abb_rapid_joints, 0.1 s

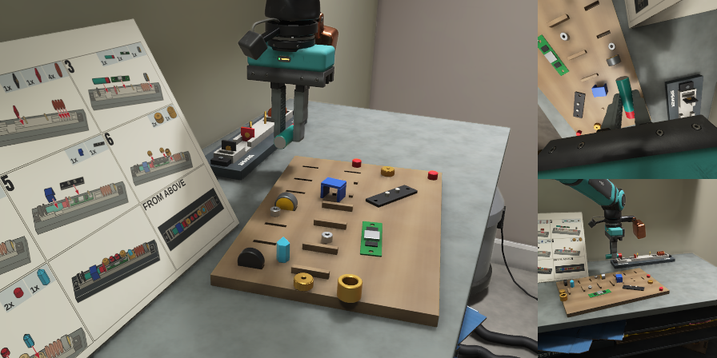R joints 18 6 103 0 72 56, 669 -193 109, 0 0 -100, 96 28 0, 18. Camera 218 395 358, 58 -71 -40, -77 -64 1
MoveAbsJ [17.6,5.5,103.1,0.1,71.5,56.1], vmax, fine, tool0;
g_MoveTo 18.2;

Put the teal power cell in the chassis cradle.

MoveAbsJ [18.2,14.5,91.9,0.1,73.8,55.0], vmax, fine, tool0;
g_MoveTo 11.4;
